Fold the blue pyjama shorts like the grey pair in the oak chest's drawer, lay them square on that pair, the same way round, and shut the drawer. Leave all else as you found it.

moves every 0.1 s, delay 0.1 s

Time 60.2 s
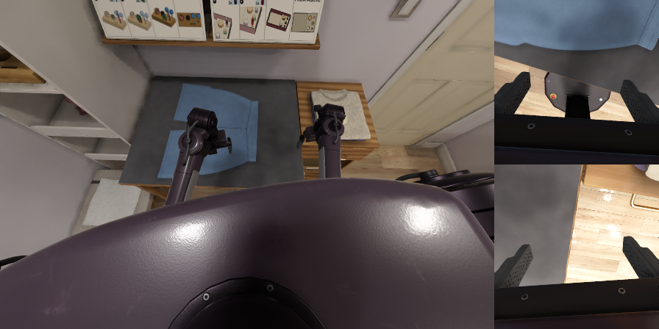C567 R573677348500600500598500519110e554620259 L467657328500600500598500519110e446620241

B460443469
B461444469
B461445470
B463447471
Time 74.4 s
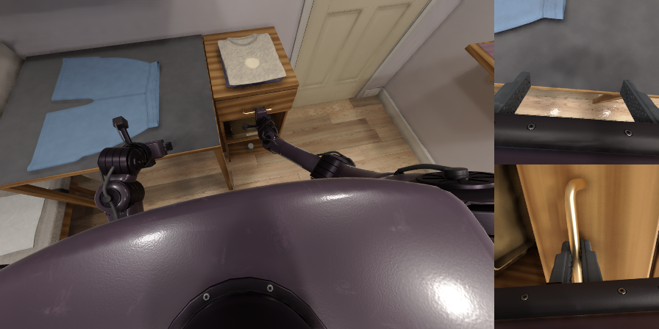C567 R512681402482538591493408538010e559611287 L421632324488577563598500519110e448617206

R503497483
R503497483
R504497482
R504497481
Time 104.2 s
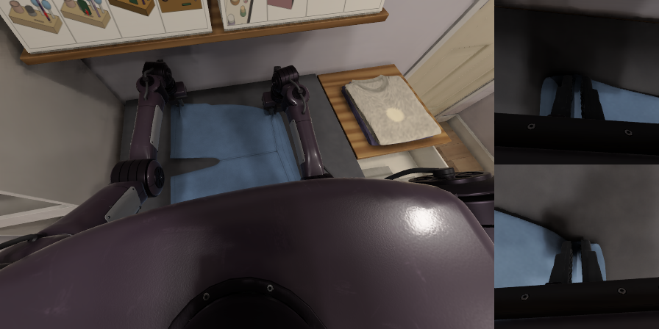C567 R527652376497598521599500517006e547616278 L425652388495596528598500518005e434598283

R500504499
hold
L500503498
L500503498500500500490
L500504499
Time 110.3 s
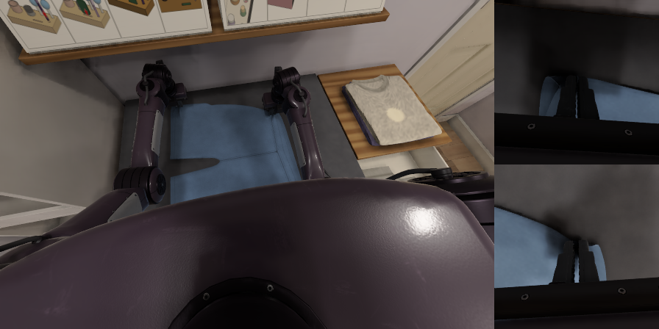C567 R528651374495597525598500518004e548617273 L425650385494594533598500518002e434603276

R501494494504499500500 L502489491505500501500
R501493494504500501500 L502488490505500501500
R501493494504500501500 L501487489505500501500
R501493494505500501500 L502487488505500501500
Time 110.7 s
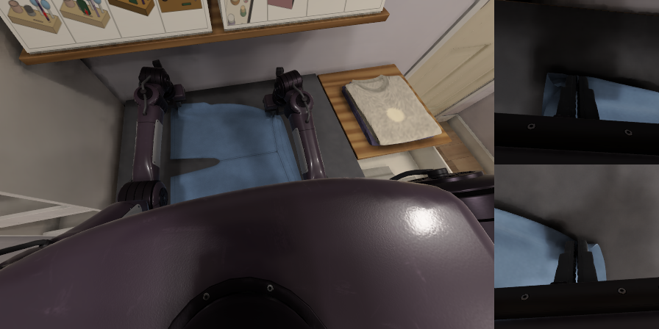C567 R528649372494595531598500518003e549618269 L426645381493591540598500518002e434608269

R501492494505500501500 L502487488506500501500
R501491494505500501500 L502485487506500501500
R501491494505500501500 L502484486506500501500
R501491494505500501500 L502483484506500501500
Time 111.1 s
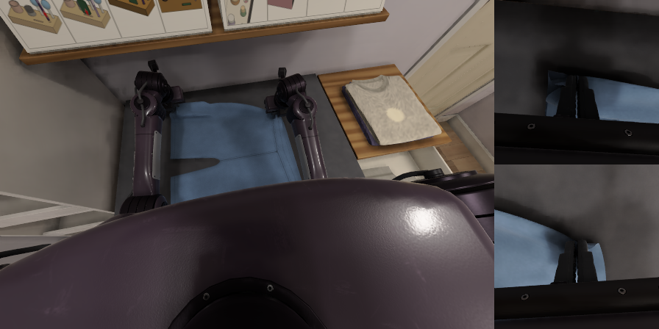C567 R528645370493592538598500518003e550620264 L427639376492587548598500518002e434613261

R502491493506500501500 L503483483506500501500
R502490493506500501500 L503482483506500501500
R501490493506500501500 L503482483506500502500
R501491493506500501500 L503482483506500502500
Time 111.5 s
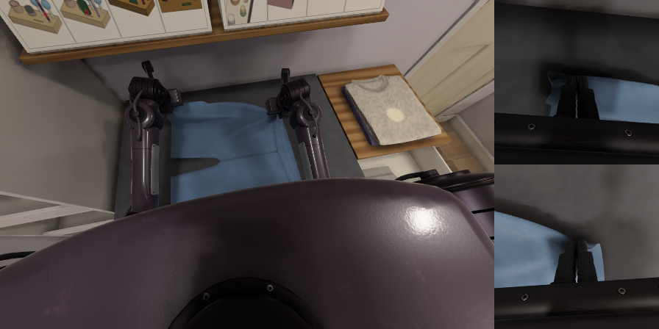C567 R528641367491588546598500518003e553621258 L428631369490582556598500518002e433616253

R501491493505500501500 L503482483506500501500
R501491493505500501500 L502483483505500501500
R502491492506500501500 L502483483505500501500
R502491493506500501500 L503483483506500501500
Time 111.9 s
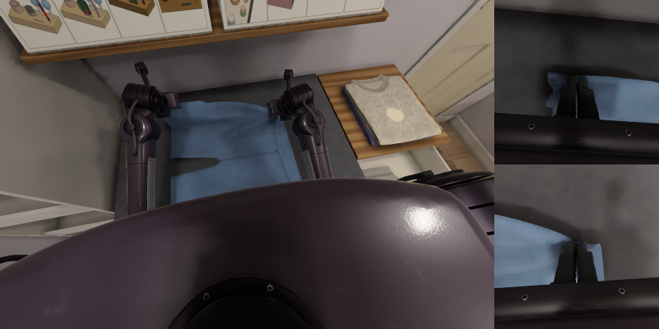C567 R529637364490584553598500518003e556621252 L429623362489577563598500518002e431619244

R502491493505500501500 L503484483506500501500
R501492493505500501500 L503485484505499501500
R501492493505500501500 L503485484504499501500
R501492493505500501500 L502485484504500501500
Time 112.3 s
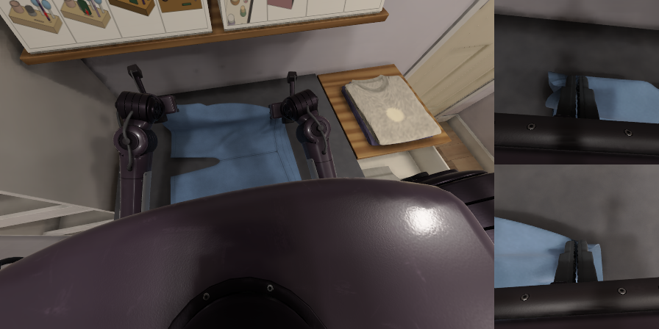C567 R529634362489580560598500518003e559621247 L430617355487572569598500518002e427619237

R501492493505500501500 L502486485505500501500
R501493494504500501500 L503487486505500501500
R501493494504500501500 L503487486504500501500
R501494494504500501500 L502488487504500501500
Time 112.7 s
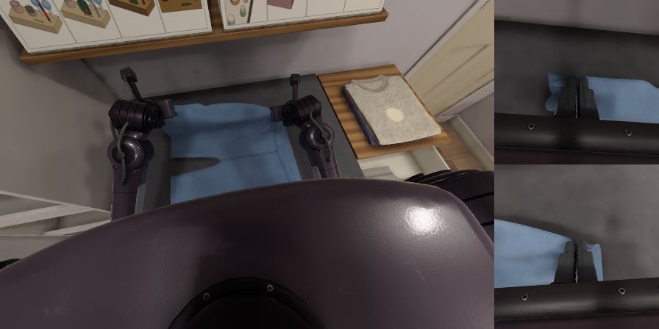C567 R530631359488575565598500518003e563620243 L431611349486567573598500518002e422618231

R501494494504500501500 L502489488504500501500
R501495495504500500500 L502489488503500500500
R501495496503500500500 L501490489503500500500
R501497497
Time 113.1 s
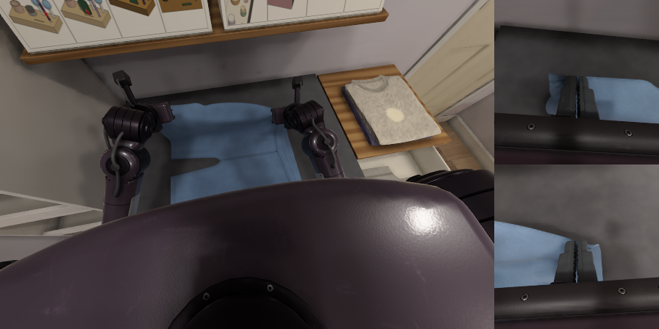C567 R530629358487572569598500518003e568619240 L432606344486563577598500518002e418617226

L500498498
hold
hold
hold
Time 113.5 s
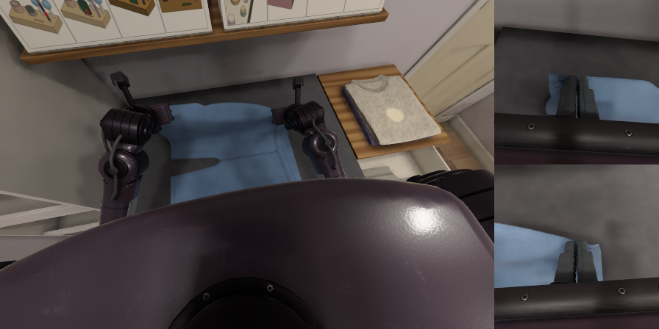C567 R530628357487572569598500518003e568619240 L432606344486562577598500518002e418617226

hold
R501499499501500500500
R502499499
hold
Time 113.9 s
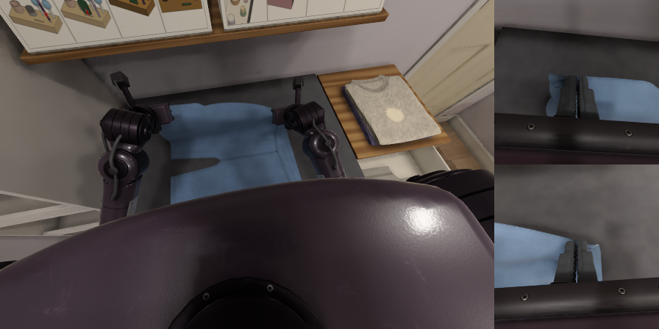C567 R530628357487571569598500518003e568618239 L432606344486562577598500518002e418617226

hold
R500500499
hold
hold
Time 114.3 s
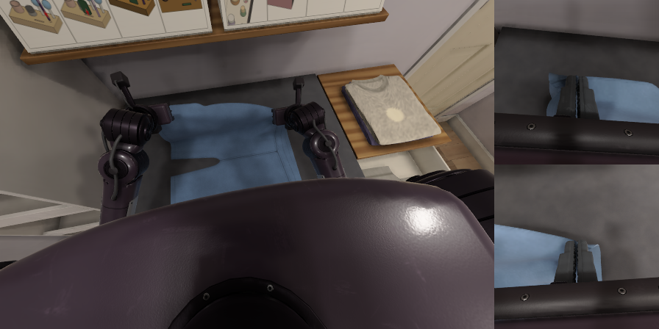C567 R530629357487571569598500518003e568618239 L432606344486562577598500518002e418617226

hold
hold
hold
hold
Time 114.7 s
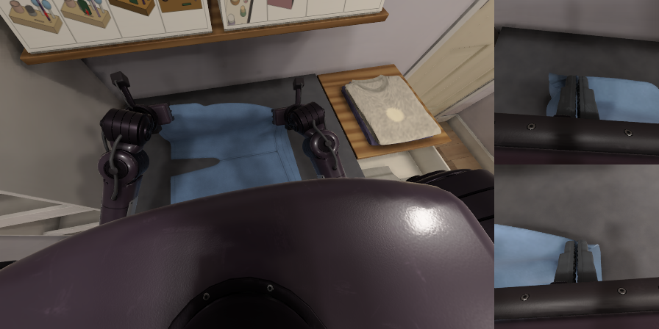C567 R530629357487571569598500518003e568618239 L432606344486562577598500518002e418617226

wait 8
B497500500
B489500500
B476500500
B463500500
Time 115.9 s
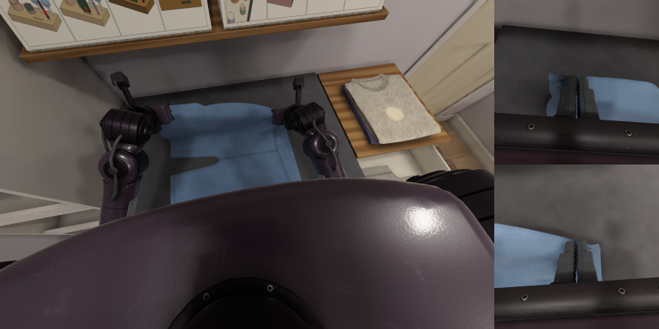C567 R530629356487571569598500518003e569618237 L432607343486563577598500518002e418617223

B453501500
B445501501
L500500499 B440501501
B438501500
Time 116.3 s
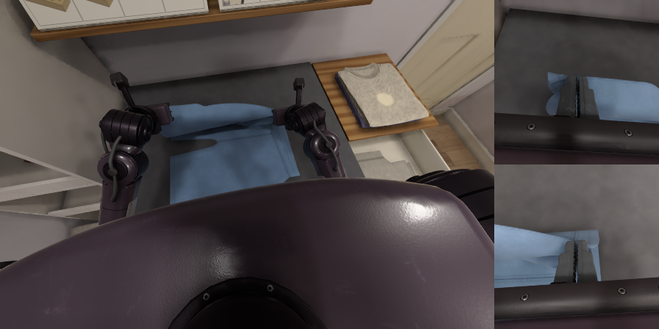C567 R530628357487571569598500518003e569618239 L432606343486562577598500518002e418617225

B440501500
B444500501
B451500501
B460500500
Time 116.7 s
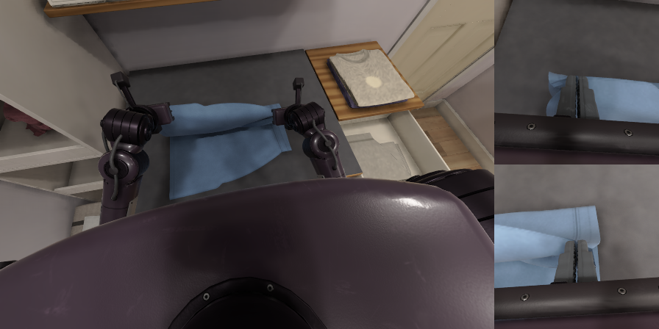C567 R530628358487571569598500518003e568619241 L432606344486562577598500518002e418617227

B471501500
B484500500
hold
hold
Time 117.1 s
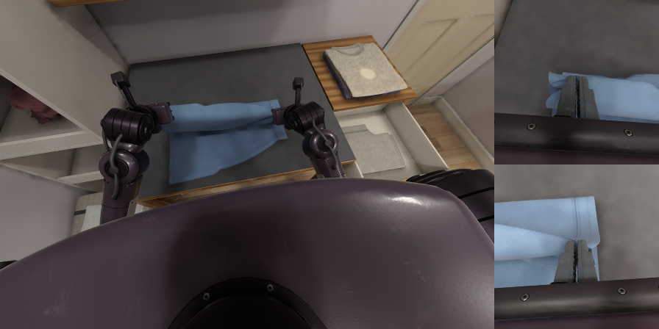C567 R530628358487571569598500518003e568619241 L432606344486562577598500518002e418617227

hold
hold
hold
hold
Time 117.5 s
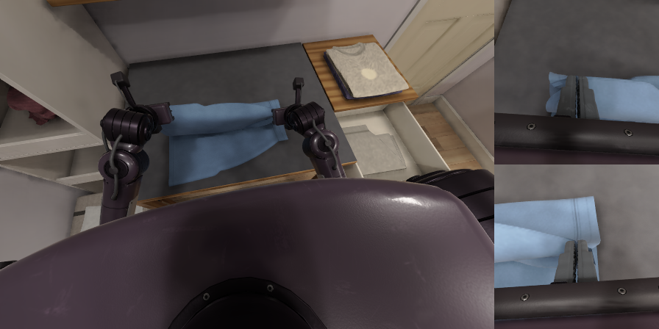C567 R530629357487571569598500518003e568618239 L432606343486562577598500518002e418617225

hold
hold
hold
hold
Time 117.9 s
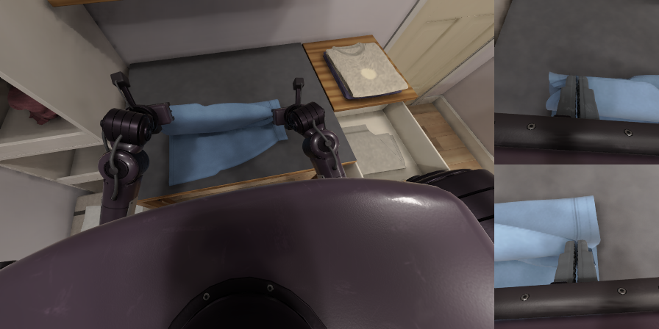C567 R530629357487571569598500518003e568618239 L432606344486562577598500518002e418617226

hold
hold
hold
R500499499502500500500 L501502495502500501500
R500499498504500501500 L502505491503500501500
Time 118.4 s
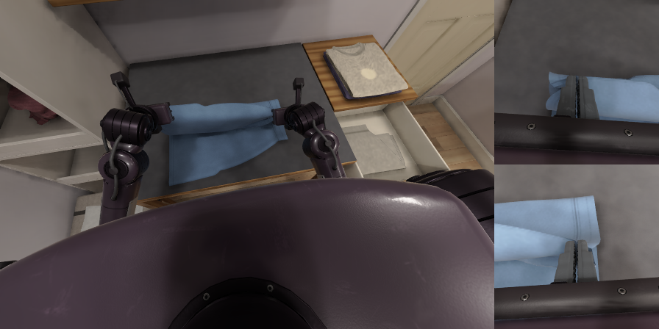C567 R530629357487571569598500518003e570618239 L432606343486562577598500518002e415616224

R500499496505500501500 L502506488504500501500
R500500496505500501500 L502506488505500501500
R501500498506500501500 L502507488506500501500
R501500498506500501500 L503508487506500500500e461470495
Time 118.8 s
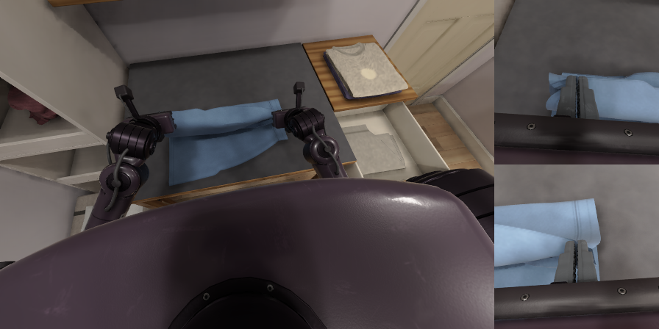C567 R530629357486565574598500518003e576616236 L433609339485556581598500518002e396605220

R501499498507500501500 L503509486506501501500e470473499
R501499497507500502500 L503510485506500502500e479480501
R501499497507501502500 L502510485506500502500e490489499
R501500497507501501500e509495494 L502510484506499501500e498496493
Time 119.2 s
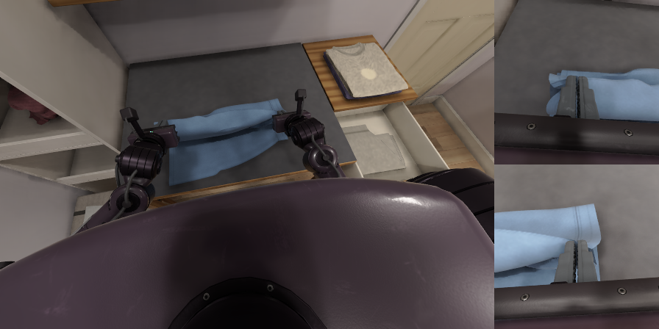C567 R530629356485557581598500518003e581613233 L434614333485548586598500517002e387596219

R501500497507500501500 L502511484506499501500
R501500497508500502500 L503511484507500502500
R500500497508500502500 L503511484507500502500
R501499497508500501500 L502511484507499501500
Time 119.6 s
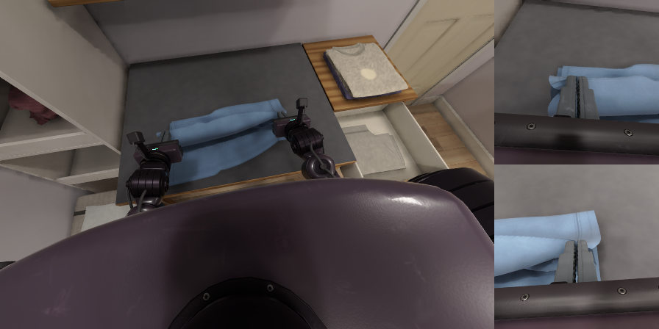C567 R530629355484547587598500518003e583611229 L435619326484539591598500517002e388596213

R501500497508500501500 L502512485507500501500
R500500498508500502500 L503512485507500502500
R501499498508500502500 L503512484507500502500
R501500497507500501500 L503511485507500501500
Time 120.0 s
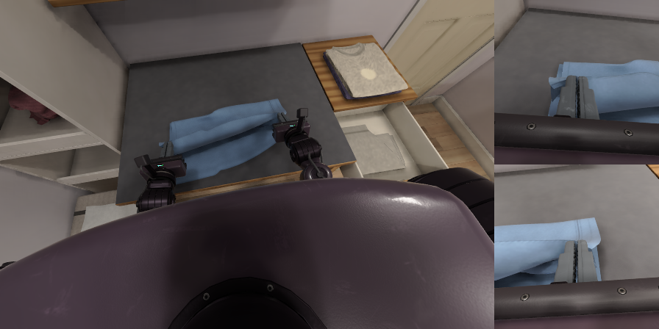C567 R530629354483536592598500518003e584609226 L436624320483529594598500518002e390595208

R501500498507501501500 L503511486507500501500
R501499498507501502500 L502511486506499501500
R501500498507500502500 L502511486506500501500
R501500498507500501500 L502511487506500502500
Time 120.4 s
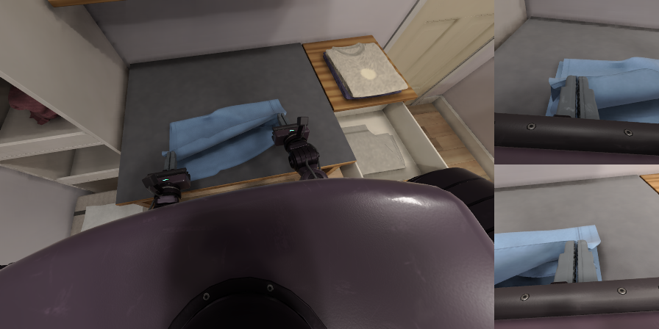C567 R530629354483526595598500518003e584608224 L436629314483520596598500518002e392596205

R501499498507500501500 L502510488505500502500
R501500498506500501500 L502509489505499501500
R502500498505501501500 L501509490504499501500
R502499499504501501500 L501507491504500501500
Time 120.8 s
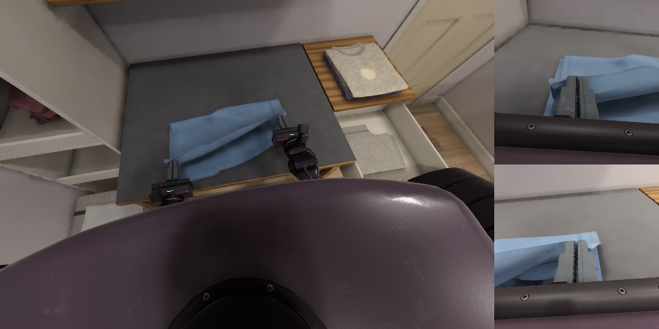C567 R530629353482517597598500518003e583608223 L437634309482511598598500518002e394598203

L500504494
hold
R502499500
hold
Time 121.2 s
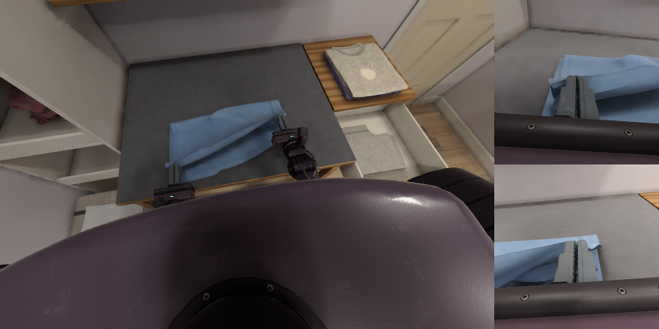C567 R530630353482514597598500518003e583608223 L437636307483508598598500517002e395598202

hold
R502499498 L500501497
R502500497501501500500 L500502496
R503500496 L500503494
R503500495 L500504494
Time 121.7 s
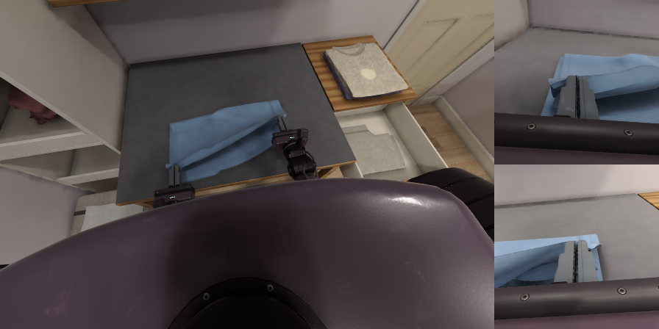C567 R530630352482514597598500518003e583608222 L438637306483508598598500517002e395598202

R503500495 L500504494499499501500
R503500495 L499503494
R503500496 L499502495
hold
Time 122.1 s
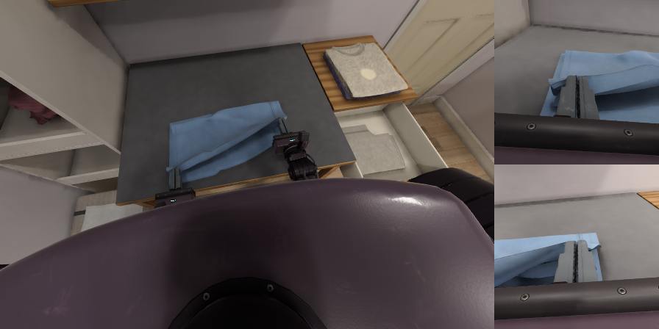C567 R531631350482514597598500518003e584607220 L438638304482509598598500518002e396598201

hold
hold
R500499499500500500500 L500499499500500500500
hold
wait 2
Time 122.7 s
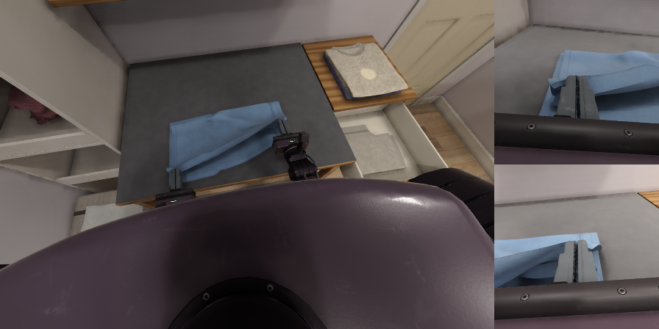C567 R530631349482514597598500518003e584606220 L438638304483509598598500517002e396598201

R502499500500500500540 L499500499500500500540
R502499500500500500540 L499500499500500500540
R501499500500501500540 L500499499500499501540
R501499500500501500540 L500499499500499501540
R500499500500500500540 L500499500500500500533
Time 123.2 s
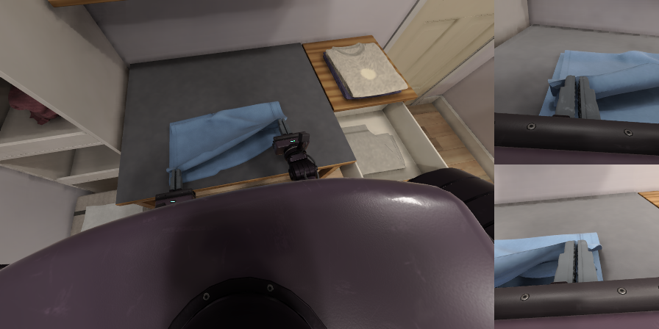C567 R531631349482514597598500518006e584606220 L438638304482508598598500518018e396598201

R500499499500500500531
R500500499
L500500499
R501499498 L500500498
